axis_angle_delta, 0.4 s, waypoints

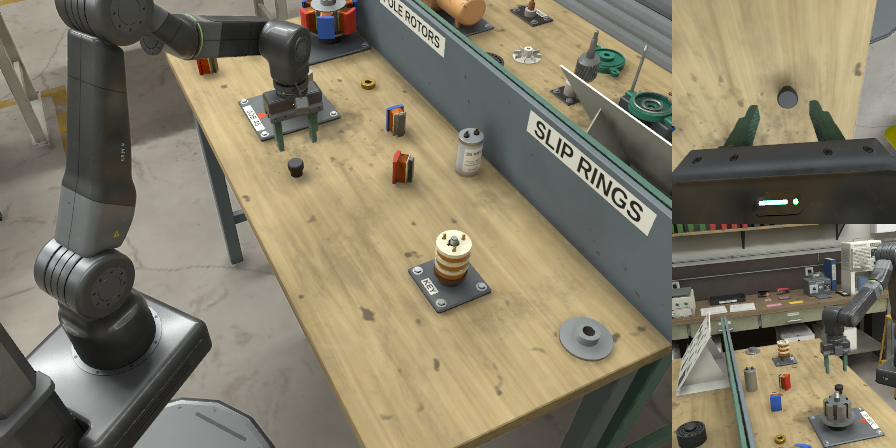R 559 -105 102, 0 1 -100, -77 63 0, 62. Camera -311 -716 903, 60 37 -71, 48 -88 -4

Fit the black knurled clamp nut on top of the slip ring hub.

position: 0.4 1.4 -1.2; rotation: -0.18 0.20 0.96 2.1
